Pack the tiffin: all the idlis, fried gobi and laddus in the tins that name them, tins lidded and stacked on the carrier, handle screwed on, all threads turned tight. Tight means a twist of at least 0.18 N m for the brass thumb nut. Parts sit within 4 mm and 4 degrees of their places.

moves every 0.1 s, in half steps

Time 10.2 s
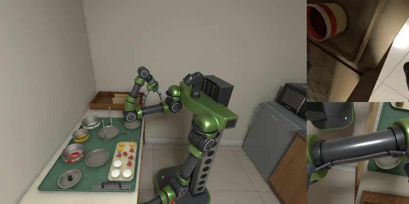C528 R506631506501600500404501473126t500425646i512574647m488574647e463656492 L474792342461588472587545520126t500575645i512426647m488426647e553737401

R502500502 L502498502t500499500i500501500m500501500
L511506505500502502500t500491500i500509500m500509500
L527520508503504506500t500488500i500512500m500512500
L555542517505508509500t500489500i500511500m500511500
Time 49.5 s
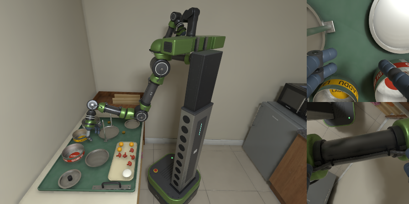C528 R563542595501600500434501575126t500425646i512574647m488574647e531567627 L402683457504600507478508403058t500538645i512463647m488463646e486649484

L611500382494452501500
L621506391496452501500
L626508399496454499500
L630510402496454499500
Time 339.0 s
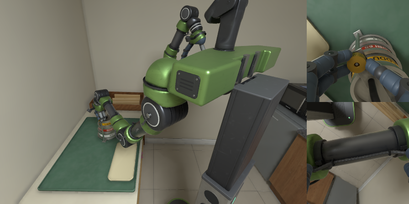C528 R562542460501600499434501575126t500425646i512574647m488574647e530567492 L410659476500600499422501563017t500518645i512484646m488483646e476631402

L502500498500480500500t500501500i500499500m500499500
L501500496500464500500t500502500i500498500m500498500
L501500496500436500500
L501500496500408500500
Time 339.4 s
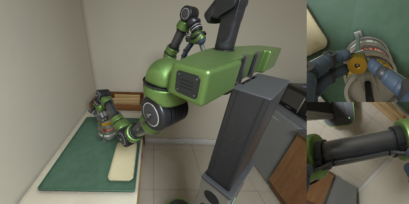C528 R561542460501600499434501575126t500425646i512574647m488574647e530567492 L410660475501600499411501546022t500521646i512482646m488481646e477631403

L502498498500388502500
L500496498500378502500
L500496498498372502500m500501500
L500496498498370502500
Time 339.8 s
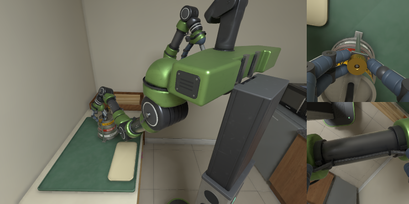C528 R562542460501600500434501575126t500425646i512574647m488574647e530567492 L410660475502600500401502485023t500521646i512482646m488481646e476626408

L502496498498370502500
L501496496498376502500
L501496496498408502500
hold
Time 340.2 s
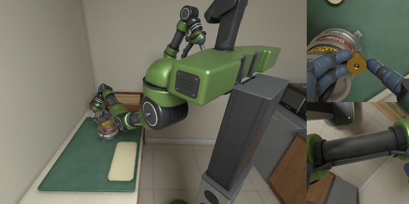C528 R561542460501600499434501575126t500425646i512574647m488574647e530567492 L410659475501600500427501432022t500521645i512481646m488481646e472617416

L501496496498476502500
hold
hold
Lm500502499
L500498498t500496500i500502501m500499500
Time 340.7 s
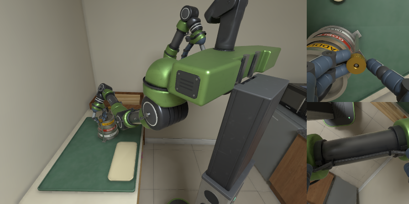C528 R562542460501600500434501575126t500425646i512574647m488574647e530567492 L410659475500600499431500427022t500520645i512481646m488481646e472615417

L500494498502504500500t500495500i500503501
L498492498502510500500t500495500i500504501
L500492498502520500500t500499499i500501499m500501500
L500494500500536500500t500496498i500504498m500504500
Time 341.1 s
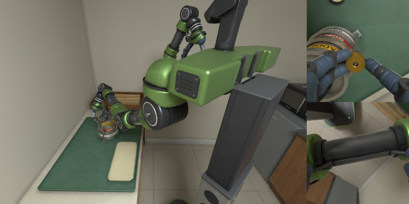C528 R562542460501600499434501575126t500425646i512574647m488574647e530567492 L410659475500600500427500431021t500518646i512481647m488480646e472616417

L500496500500564500500t500493497i500507497m500506499
L500498500500592500500t500493497i500508497m500506498
L500498500502612502500t500492497i500509497m500506498
L500496500502624502500
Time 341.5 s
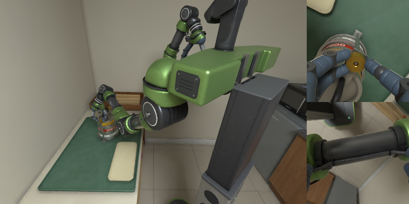C528 R561542460501600499434501575126t500425646i512574647m488574647e530567492 L410659475501600500405501470018t500517645i512482647m488482646e475622413

L502496500502628502500m500505499
L502496500500628502500
L502496500500628502500
L502496500502622502500
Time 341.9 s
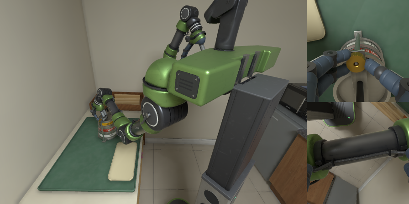C528 R561542460501600499434501575126t500425646i512574647m488574647e530567492 L410659476501600499407501536018t500517645i512482647m488482646e477629405

L502496498502592502500
L502496498
hold
hold
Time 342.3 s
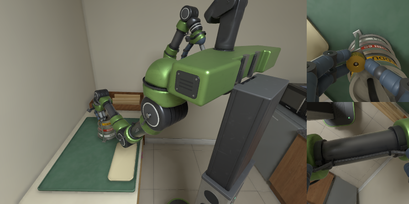C528 R561542460501600499434501575126t500425646i512574647m488574647e530567492 L410659476500600500422500563018t500517645i512482647m488482646e476631402

hold
hold
L502496498500498500500t500494498i500506498m500504499
L502496498500492500500t500498499i500502499m500501499
L502496498500480500500t500501500i500499500m500499500
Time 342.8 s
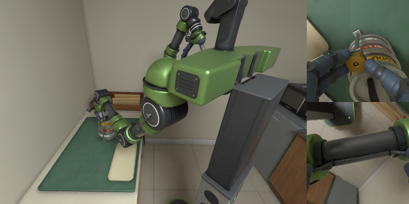C528 R561542460501600499434501575126t500425646i512574647m488574647e530567492 L410659476500600500422500563018t500517645i512482647m488482646e476631402

L502496498500464500500t500502500i500498500m500498500
L501498496500436500500
L501498496500408500500
L499498496500388500500
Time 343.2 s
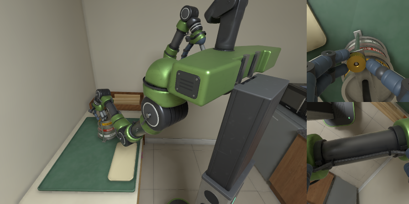C528 R562542460501600500434501575126t500425646i512574647m488574647e530567492 L410659476501600500408501540023t500520645i512480647m488480647e477630404

L500498498498376502500
L500498498498372502500
L502496498498372502500
L502496498498372502500
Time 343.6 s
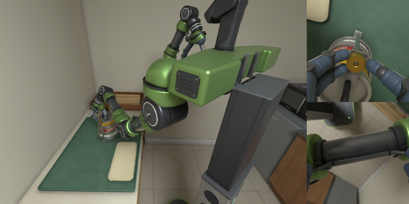C528 R561542460501600499434501575126t500425646i512574647m488574647e530567492 L410659475501600500403501476023t500520645i512480647m488479647e475624411

L501496496498376502500
L501496496498408502500
L501496496498444502500
hold
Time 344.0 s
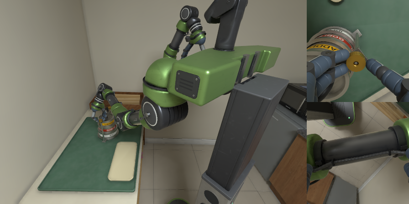C528 R561542460501600499434501575126t500425646i512574647m488574647e530567492 L410659475500600500429500430023t500520645i512480647m488479647e472616417

hold
hold
hold
L502500498500504500500t500497500i500504500m500504500
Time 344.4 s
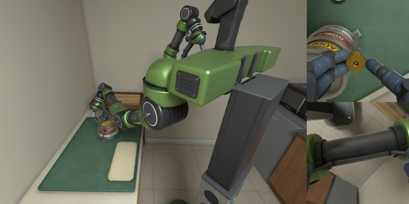C528 R562542460501600500434501575126t500425646i512574647m488574647e530567492 L410658475500600500431500427023t500520645i512480647m488480647e471615417

L502500498500510500500t500496500i500505500m500505500
L502500498500522500500i500501500m500505500
L502500498502536500500t500499499i500502499m500501499
L502500498502564500500t500496498i500505498m500503498
